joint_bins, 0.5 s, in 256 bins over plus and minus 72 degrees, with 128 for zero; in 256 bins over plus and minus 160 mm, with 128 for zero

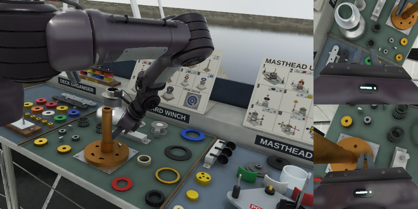R joints 93 29 -126 84 -33 35 -139, 482 -52 45, -23 54 -81, 92 39 0, 7. L joints 113 51 -123 92 -52 25 -113, 565 216 185, 14 -39 -91, -94 -34 0, 25. Torso joints 801. Base. Camera -148 -561 501, 82 44 -37, 50 -86 8

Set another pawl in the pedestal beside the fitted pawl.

126 127 127 126 129 128 127 1 128 128 128 128 128 128 128 57 128 128 128 128
